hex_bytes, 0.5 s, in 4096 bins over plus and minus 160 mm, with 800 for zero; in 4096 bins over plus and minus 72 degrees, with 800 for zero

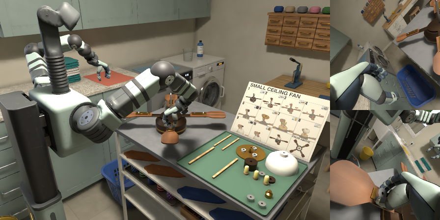R 20 592 1094, 1 100 -1, -94 1 35, 20, tips 13 22 105, 18 55 106, 3 55 105, -10 49 103. L -361 430 1392, 0 100 0, -60 0 -80, 48, tips 13 -9 104, 17 -70 106, 4 -70 105, -10 -71 103. Base. Camera 712, -1 42 91, 100 1 0

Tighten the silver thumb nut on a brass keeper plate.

7F68108007FC808DEBEF87FE8187F98008008008008008008008008008078057FD80080080066F800800800800800800800800800800800800800800800
